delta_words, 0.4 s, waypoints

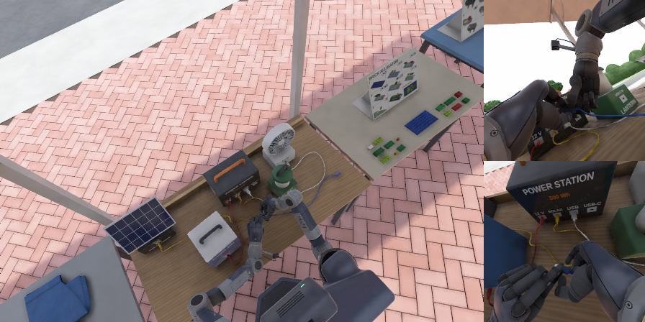R -64 1339 415, -50 65 -57, -33 46 82, 15, tips 17 25 107, 17 69 108, 6 43 75, -10 40 66, -21 39 59. L -70 1323 412, 13 44 89, 2 89 -45, 0, tips 15 -35 124, 16 -54 126, 6 -45 63, -10 -42 56, -22 -41 51. Base. Camera 1426, -11 87 49, 99 13 0

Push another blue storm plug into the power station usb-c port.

R right 0 tipaway 0 close 3t501504500i501496500m500500500r500500500l500500499 L right 0t502490497i501510497m500501501r501501501l501501501 B500500500
